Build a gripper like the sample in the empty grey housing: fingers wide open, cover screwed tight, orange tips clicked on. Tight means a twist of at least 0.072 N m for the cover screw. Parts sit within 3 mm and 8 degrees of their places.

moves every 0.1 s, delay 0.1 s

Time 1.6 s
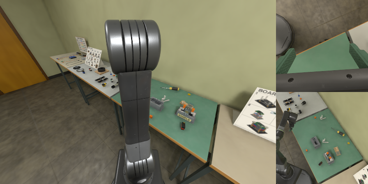C538 R471585389459591498449479584110e500510299

hold
hold
hold
R514506493504494495460
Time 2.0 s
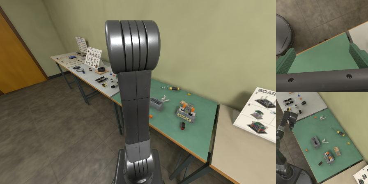C538 R471585389459591498449480584110e500510299

R529513487508488490460
R540518483509482486460
R546521481509478483500
R548521480508476481468
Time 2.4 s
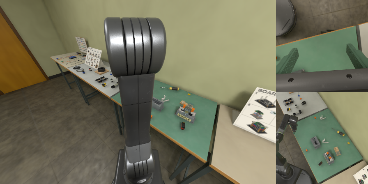C538 R486593383477597502426482565077e502509292

R549521479506475481500
R549521479503474481500
R549521479501473480500
R549521478498472481500
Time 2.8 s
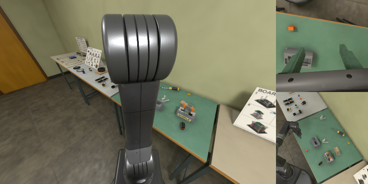C538 R508602374504600504405503531066e503509286

R549521478495472481500
R549520479493472482500
R548520478490472483500
R548520478487473484500
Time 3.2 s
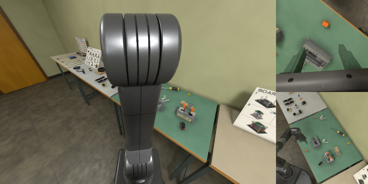C538 R526610366525597502404525493066e504509285

R548520478485473485500
R548520478482473487500
R547520477480474489500
R546519477479475491500
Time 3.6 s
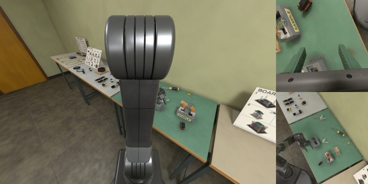C538 R550620355547588493425535444066e505509292

R546519477478476493500
R546520477477477495500
R545520477477478498500
R539517480480481500500
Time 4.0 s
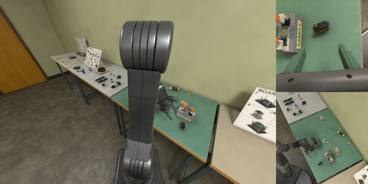C538 R567628346556581484449518416066e508510301

R531514484484485500500
R517508491490491500500
R505502497
hold
